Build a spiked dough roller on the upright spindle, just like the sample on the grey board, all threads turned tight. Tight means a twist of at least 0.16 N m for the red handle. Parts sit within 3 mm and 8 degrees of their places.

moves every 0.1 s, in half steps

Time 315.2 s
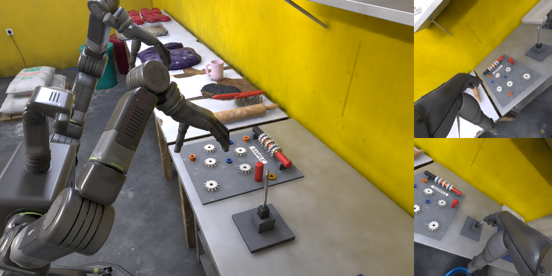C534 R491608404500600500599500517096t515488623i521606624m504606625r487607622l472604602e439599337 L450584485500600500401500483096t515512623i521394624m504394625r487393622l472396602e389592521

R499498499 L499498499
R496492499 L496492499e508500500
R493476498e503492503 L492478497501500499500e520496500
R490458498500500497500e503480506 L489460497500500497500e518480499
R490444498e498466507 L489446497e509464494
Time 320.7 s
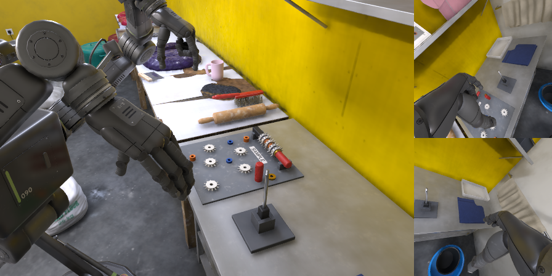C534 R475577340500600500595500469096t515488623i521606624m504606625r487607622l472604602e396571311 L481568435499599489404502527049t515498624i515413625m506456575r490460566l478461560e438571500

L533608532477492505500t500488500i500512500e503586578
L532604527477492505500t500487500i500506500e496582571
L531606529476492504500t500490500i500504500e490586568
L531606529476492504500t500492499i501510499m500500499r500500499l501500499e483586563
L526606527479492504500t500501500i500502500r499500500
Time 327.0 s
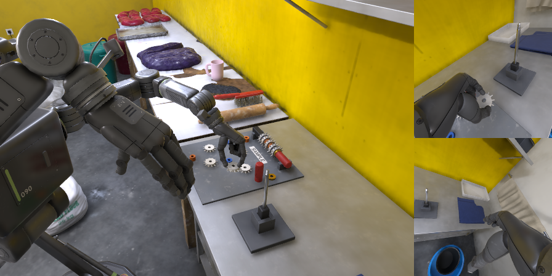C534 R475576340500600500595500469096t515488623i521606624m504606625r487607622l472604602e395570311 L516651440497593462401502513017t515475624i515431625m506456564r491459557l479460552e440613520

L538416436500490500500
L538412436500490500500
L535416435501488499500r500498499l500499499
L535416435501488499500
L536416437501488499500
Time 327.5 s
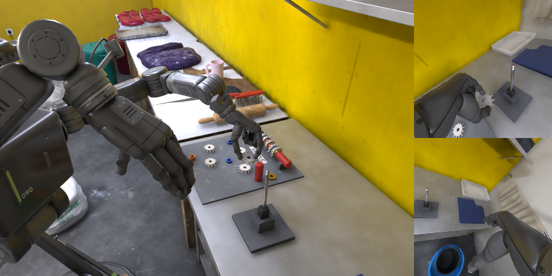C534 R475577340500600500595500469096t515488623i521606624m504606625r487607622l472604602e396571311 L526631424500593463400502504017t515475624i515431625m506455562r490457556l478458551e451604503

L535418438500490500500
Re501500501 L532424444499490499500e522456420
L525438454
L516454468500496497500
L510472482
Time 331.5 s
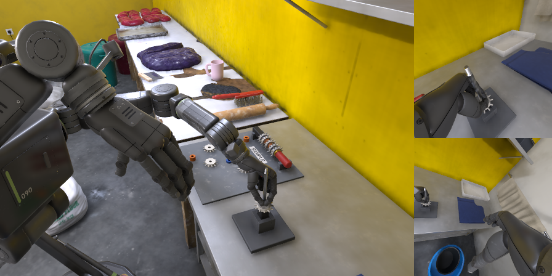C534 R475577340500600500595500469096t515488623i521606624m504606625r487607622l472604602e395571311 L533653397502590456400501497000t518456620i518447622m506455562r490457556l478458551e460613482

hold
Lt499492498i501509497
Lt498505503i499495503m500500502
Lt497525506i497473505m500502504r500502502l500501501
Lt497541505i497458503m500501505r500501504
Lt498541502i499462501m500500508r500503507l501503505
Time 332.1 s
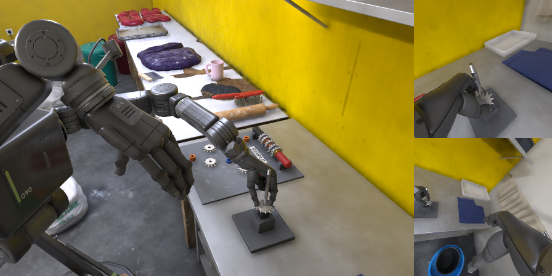C534 R475576340500600500595500469096t515488623i521606624m504606625r487607622l472604602e395571311 L533653398502590456400501496025t515479627i515422628m506457566r490458558l478459551e459613482

Lt500530497i500472495m500499507r500501507l500500506
Lt501519496m500500506l501501506
Lr500500502
Lr500500502l501501502
hold
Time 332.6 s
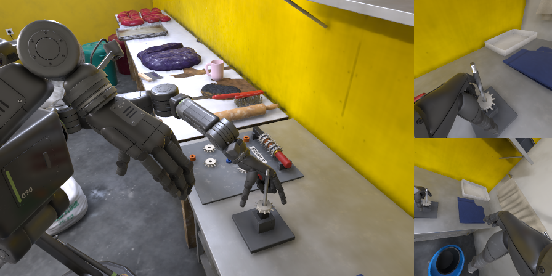C534 R475577340500600500595500469096t515488623i521606624m504606625r487607622l472604602e395571311 L533654398502590456400500496071t515512623i515395623m506457574r490460565l479461559e459613482

hold
hold
hold
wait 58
L497496503i500502501
L497486508t499494501i500513502
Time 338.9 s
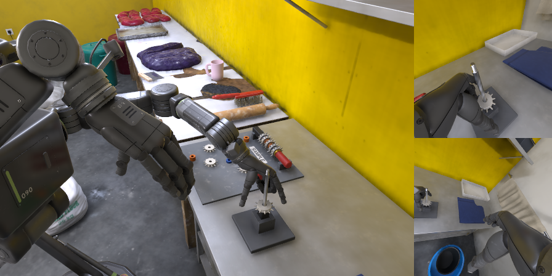C534 R475577340500600500595500469096t515488623i521606624m504606625r487607622l472604602e395571311 L533653399502590456400500496071t516512623i515396624m506457574r490460566l479461559e459613482

L497476523t499489501i500518497
L495474552t500487501i500514495
L492482580t500489498i500510488e481490563
L487488602501504499500t500489492i501511486
L484492610501508499500t501487483i502511489
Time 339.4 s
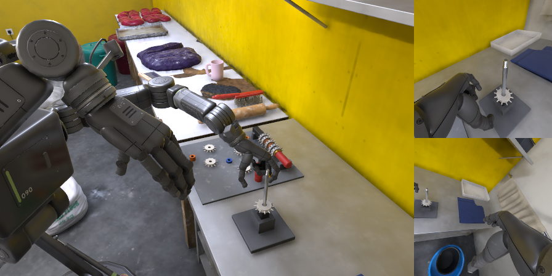C534 R475577340500600500595500469096t515488623i521606624m504606625r487607622l472604602e395571311 L532649415502590457400501498037t515492619i516423610m506457574r490460566l479461559e456611494

L484496616501510499500t501490485i502509495
L483498617503510500500t500490491i500503499
L483500614503510500500t500496499i500502499
L481504613503510500500t500492498i501509497m500500498r500500498l500499499e452506569
L483510614500510500500t500497499i500501500m500499500r500501500l500499500e447506566
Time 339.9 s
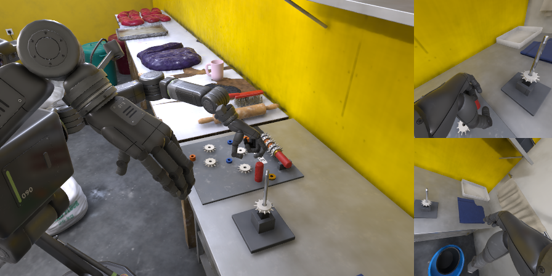C534 R475577340500600500595500469096t515488623i521606624m504606625r487607622l472604602e395571311 L528650444499591458400501506018t516478607i517433606m506457573r490460565l479461559e444614515

L483516611500510500500t500499499i500500501m500499500r500500501
L483520611501510499500t501494498i501505499m500500498r500500499l500500499
L483528609503510500500t501499500i500499501m500501500r500499500l500500501
L486532609503510500500
L486536609501510499500i499495501m500500502r500500501
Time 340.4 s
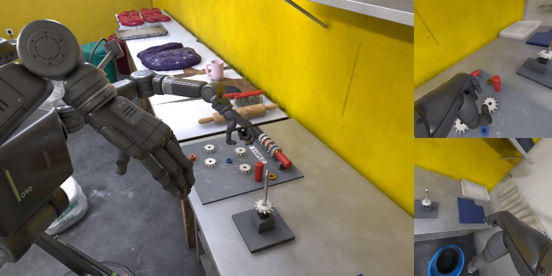C534 R475577340500600500595500469096t515488623i521606624m504606625r487607622l472604602e395570311 L524657472495591459401501514017t517476606i517430608m506457574r490459566l479461560e432617527

L486538609501510499500
L484536607501510499500
L484536607503510500500
L484536604503510500500
L484536599501510499500
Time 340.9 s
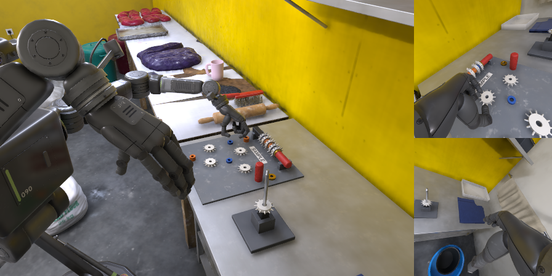C534 R475577340500600500595500469096t515488623i521606624m504606625r487607622l472604602e395571311 L521667499493592461403502523019t517476606i517429607m506456575r490460566l479460560e424619533

L487532590503510497500
L489524572
L491514548
L493508524
L497502508
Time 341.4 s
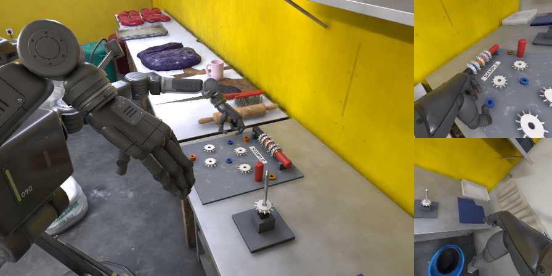C534 R475577340500600500595500469096t515488623i521606624m504606625r487607622l472604602e395571311 L519672513492592462403503526019t517476606i517429607m506456575r490460566l479460560e423621533

L499498501
hold
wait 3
L497496497
L497494497
hold
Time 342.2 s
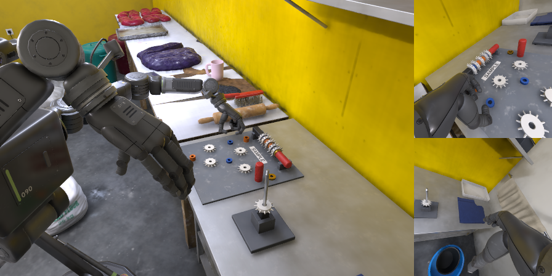C534 R475577340500600500595500469096t515488623i521606624m504606625r487607622l472604602e395571311 L519672513492592462403502526019t517476606i517429607m506456575r490460566l479460560e423621533

hold
hold
L495510489
L490522479
L490530479
L492528486
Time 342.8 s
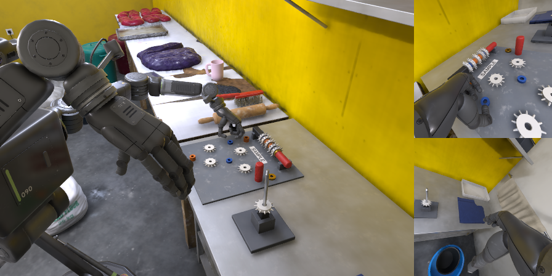C534 R475577340500600500595500469096t515488623i521606624m504606625r487607622l472604602e395571311 L518677510492592462403502526019t517476606i517429607m506456575r490460566l479460560e423622534

L494528491
L496524496e504500499
L499514499
hold
hold
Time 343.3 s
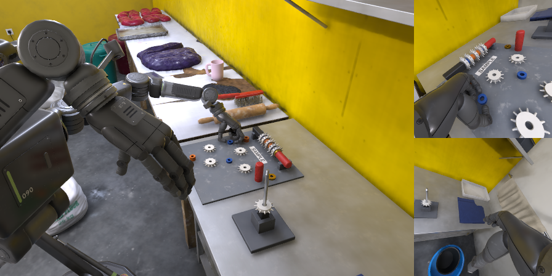C534 R475577340500600500595500469096t515488623i521606624m504606625r487607622l472604602e396571311 L518681509492592462403502526019t517477606i517429607m506456575r490460566l479460560e423622533

L496496499
hold
Lt500495500i500505500
hold
Li500505500
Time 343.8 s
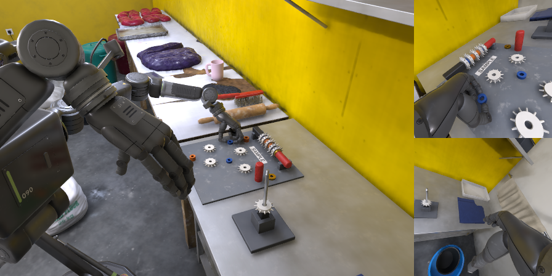C534 R475577340500600500595500469096t515488623i521606624m504606625r487607622l472604602e396571311 L518681509492592462403502526013t517473606i517433608m506456575r490460566l479460560e423622533

Li500505500
Lt500499500i500505500
Lt500502500i500501500
Lt500500499i500501499m500500499r500500499l500500499
Lt500498498i500502498m500500497r500500497l500500497
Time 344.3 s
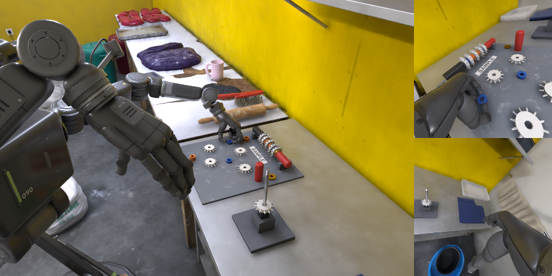C534 R475577340500600500595500469096t515488623i521606624m504606625r487607622l472604602e396571311 L518681509492592462403502526012t517473606i518436608m506456574r490460566l479460560e423622533

L499488499t500497499l501500497
L499474499t500496499i500504499m500500497r500500497
L500454489m500500497r500500497l501499498
L502438473i501504499m500500497r500500497l500500498
L505430445500498500500m500500497r500500497l500500498
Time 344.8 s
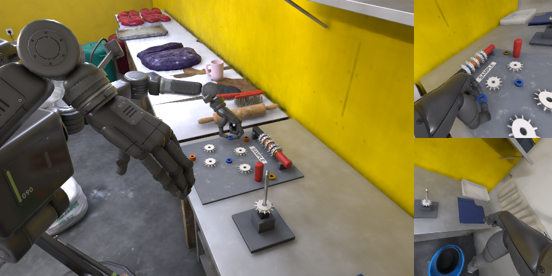C534 R475577340500600500595500469096t515488623i521606624m504606625r487607622l472604602e396571311 L519672506492592462403502526009t517471606i518436608m506456569r490460561l479460555e422620534

L510432418500494500500i501505498m500500497r500500497l500500498
L513438401500492500500
L516438393500490500500t500498499m500499497r500499498l500499498
L514440394500490500500
L514438394499490501500
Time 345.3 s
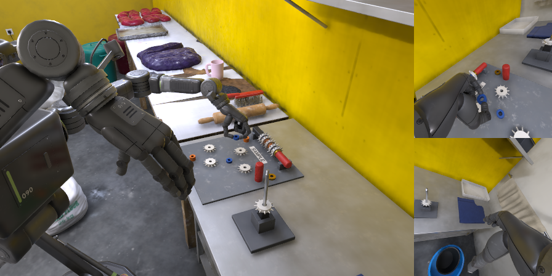C534 R475577340500600500595500469096t515488623i521606624m504606625r487607622l472604602e396571311 L522659484494592462402502520009t518470606i518437608m506455565r491459558l479459552e426618531

L513440393499490501500r499498499e540480470
L513438393499490499500
L513438393500490497500
L514440394500492500500
L514440394500492500500
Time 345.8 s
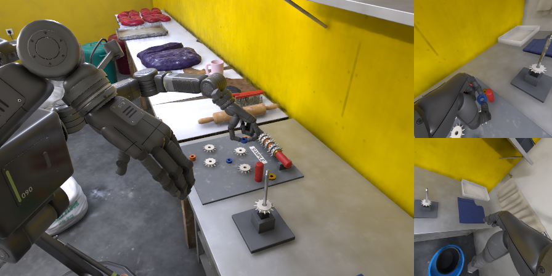C534 R475577340500600500595500469096t515488623i521606624m504606625r487607622l472604602e395571311 L527643455498592461401502511009t518470606i518437608m506455564r490457557l478459552e437613522

L516440396500490500500
L513440396500490500500e551468434
L513440396500490500500e548464429
L513440396500490500500e544462424
L514442394499490499500e542460414
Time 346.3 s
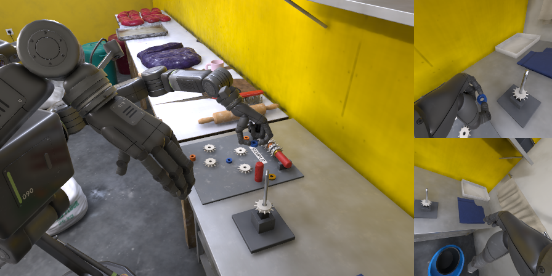C534 R475577340500600500595500469096t515488623i521606624m504606625r487607622l472604602e396571312 L531630432500592461400502503009t518470606i518437608m506455564r490457557l478459552e450605505

L513446393500492500500
L513448393500492497500
L510466404501494499500
L510474424
L506482452
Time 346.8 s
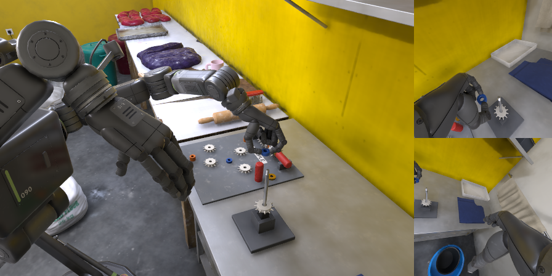C534 R475577340500600500595500469096t515488623i521606624m504606625r487607622l472604602e395570311 L534620407503592461400502498009t518470606i518437608m506455564r490457557l478459552e457598484

L502490479
L497494494
hold
hold
L499498499
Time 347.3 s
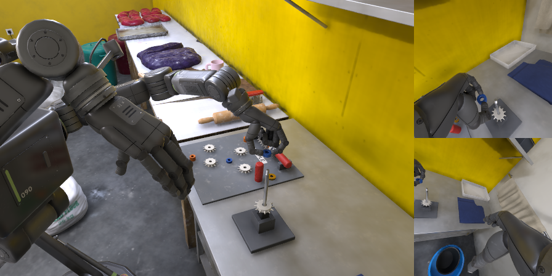C534 R475577340500600500595500469096t515488623i521606624m504606625r487607622l472604602e395570311 L535619405503592461400503498009t518470606i518437608m506455564r490457557l478459552e458597481

hold
hold
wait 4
L497498503
hold
hold
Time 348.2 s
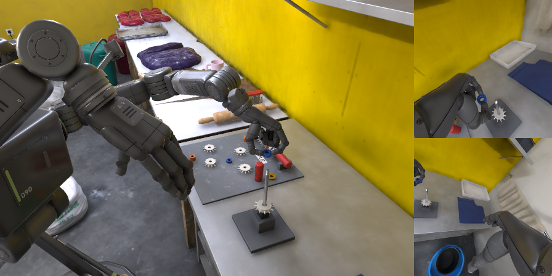C534 R475577340500600500595500469096t515488623i521606624m504606625r487607622l472604602e395570311 L535619405503592461400503498009t518470606i518437608m506455564r490457557l478459552e458598481

hold
L496498479
L494498459
L494508453
L495518466
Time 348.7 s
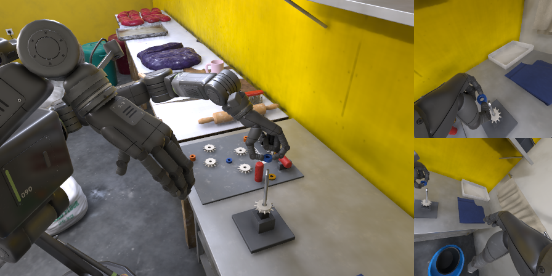C534 R475577340500600500595500469096t515488623i521606624m504606625r487607622l472604602e395570311 L534620400503592461400502498009t518470606i518437608m506455564r490457557l478459552e459597477

L497526483e502506493
L497528494
L499528501
L497528503
L496536501
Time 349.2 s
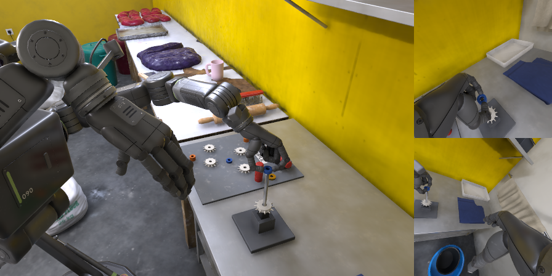C534 R475577340500600500595500469096t515488623i521606624m504606625r487607622l472604602e395571311 L534627397503592461400502498009t518470606i518437608m506455564r490457557l478459552e459600477

L497544500
L497556500
L499570501
L497574500e504532504
L497574500e503528503
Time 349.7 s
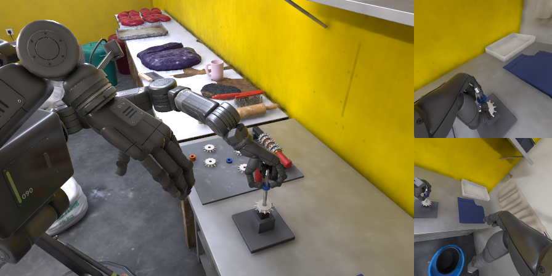C534 R475577340500600500595500469096t515488623i521606624m504606625r487607622l472604602e395571311 L534643397503592461400502498009t518470606i518437608m506455564r490457557l478459552e460607479

L497566500
L499556501
L497540500
L497530500
L497514500
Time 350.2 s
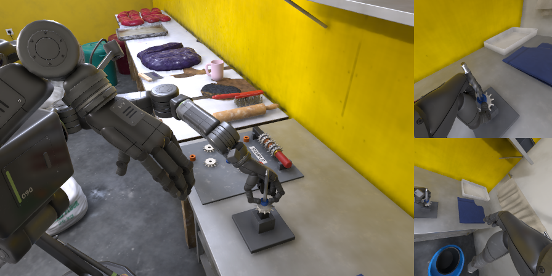C534 R475577340500600500595500469096t515488623i521606624m504606625r487607622l472604602e395571311 L534656397503592461400502498009t518470606i518437608m506455564r490457557l478459552e460613479

hold
hold
Lt500498500i501504499
Lt500500503i499500505
Lt501508511i497486515m500501503r500501502
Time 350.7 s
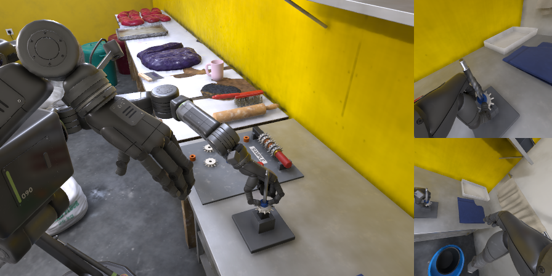C534 R475577340500600500595500469096t515488623i521606624m504606625r487607622l472604602e395571311 L534657397503592461400503498010t518471608i518437610m506455564r490457557l478459552e460613480

L497498500t499526517i496468516m500500506r500500503l500500502
Lt497535513i497460510m500500506r500502505l500501503
Lt498528505i499467502m500500506r500501503
Lt499515499m500501505r500500502l501501505
Lt499507498i501497499r500500502
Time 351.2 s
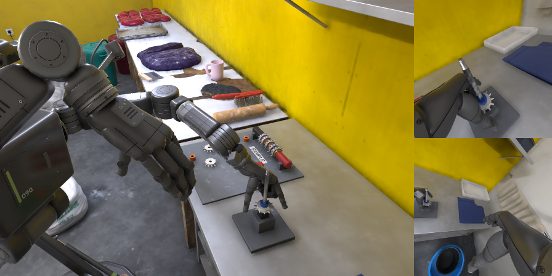C534 R475577340500600500595500469096t515488623i521606624m504606625r487607622l472604602e396571311 L534657397503592461400502498068t516509624i514396624m506456573r490459562l478460556e460613479

Lm500500501r500500502l501501503
Lr500500502
Lt500501500r500500502l500500501
hold
L499492504t500490502i500511502r500501502
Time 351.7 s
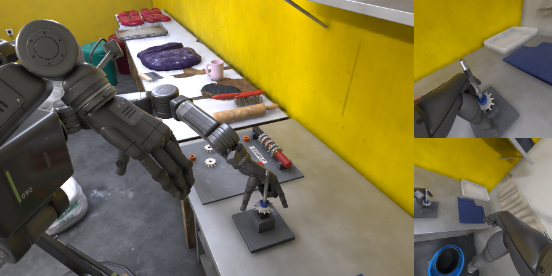C534 R475577340500600500595500469096t515488623i521606624m504606625r487607622l472604602e395571311 L534657397503592461400503498072t515513623i515394624m506456574r490459565l479461560e460613479

L498480516t500487502i500517502r500501501
L495474541t500486501i500515501
L495478572i500511500
L491488600500496500500i500511500e476494579
L488496614500490500500i500510500
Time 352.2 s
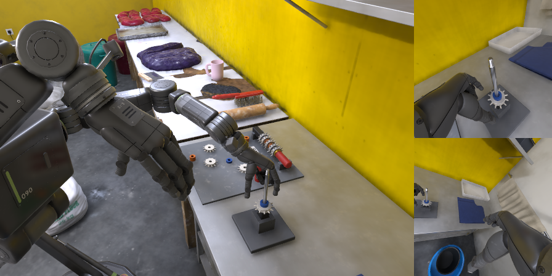C534 R475577340500600500595500469096t515488623i521606624m504606625r487607622l472604602e395571311 L534653410504592461400503497044t515495626i515417626m506456574r490460566l479461560e457612490

L485500617501486501500t500498498i500505500
L485502617501484501500t500492499i500503500
L485502620501484501500t500489500
L485502617501484501500t500497500i500505499e454500573
L485502617501484501500t501487499i502515497m500500498r500500498l500500498e451496567
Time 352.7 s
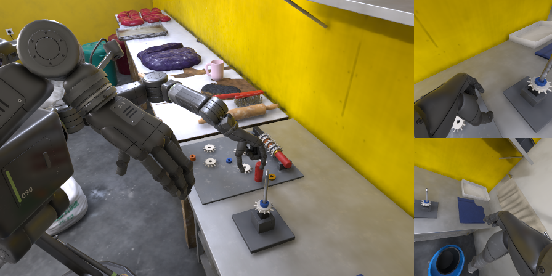C534 R475577340500600500595500469096t515488623i521606624m504606625r487607622l472604602e395571311 L531654440508592463401502483032t515487624i515424625m506456574r490460566l479461560e447613511

L485504617503484500500t500497500i500499500m499500500r500499500l501500500
L486518612503488500500t500496500i500499501r500500501
L487540602t499502500i499492501m500500501r500500501l500500501
L490552579
L494554554500500500500
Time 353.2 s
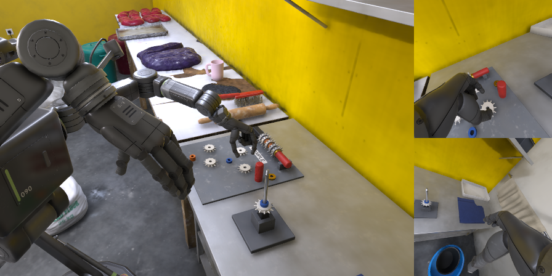C534 R475577340500600500595500469096t515488623i521606624m504606625r487607622l472604602e395570311 L528661466511593464403502475027t515483624i515424625m506457574r490460566l479461560e435615525

L495542527
L496522510
hold
L497498500
hold
hold
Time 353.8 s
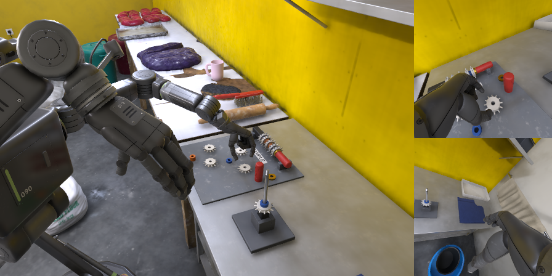C534 R475577340500600500595500469096t515488623i521606624m504606625r487607622l472604602e395570311 L528667470511593464403502475028t515483624i515424625m506457574r490460566l478461560e433617526

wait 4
L499496496
hold
hold
hold
L500508486
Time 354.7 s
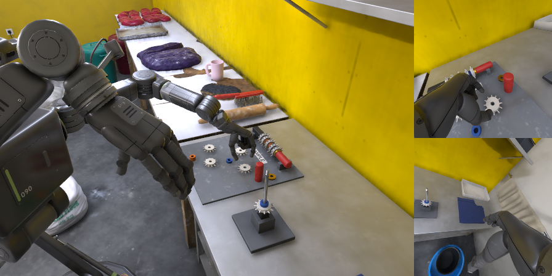C534 R475577340500600500595500469096t515488623i521606624m504606625r487607622l472604602e395570311 L528667470511593464403502475028t515483624i515424625m506457574r490460566l478461560e433617526

L503520475
L503528475
L503528483
L500528492
L499526496
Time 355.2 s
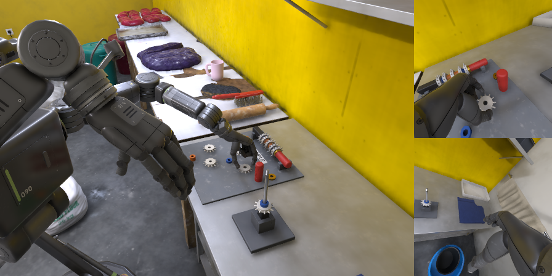C534 R475577340500600500595500469096t515488623i521606624m504606625r487607622l472604602e395570311 L529674465511593464403502475028t515483624i515424625m506457574r490460566l478461560e436619523

L497514497
hold
hold
hold
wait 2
Lt500495500i500504500
